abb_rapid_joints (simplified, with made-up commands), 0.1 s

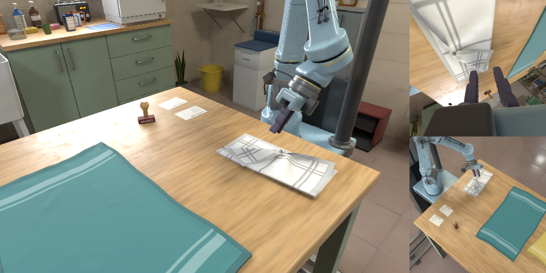R joints -38 1 8 128 -56 54 -41, 377 191 83, 48 -20 -86, 87 23 43, 26. Torso joints 385. Base. Camera 896 511 415, -57 -64 -52, -74 68 -2
MoveAbsJ [-37.9,1.0,7.6,127.9,-55.7,54.2,-41.3], v10, fine, tool0;
g_MoveTo 26.1;
Set_torso [384.8];
Set_base [0.0,0.0,0.0];

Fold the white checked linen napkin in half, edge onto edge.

MoveAbsJ [-33.2,2.9,4.7,122.9,-40.7,54.1,-65.9], v200, fine, tool0;
